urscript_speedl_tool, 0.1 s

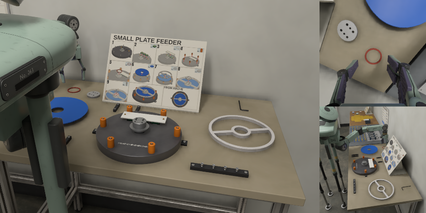R -376 525 1297, 0 100 0, -94 0 -34, 76. Base. Camera 589, 2 45 89, 100 -4 0

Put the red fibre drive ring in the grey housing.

speedl(in_tool([0.000, 0.005, 0.076, 0.00, 0.00, 0.00]), a=5)
rq_move(94)
set_base([0.000, 0.000, 0.00])
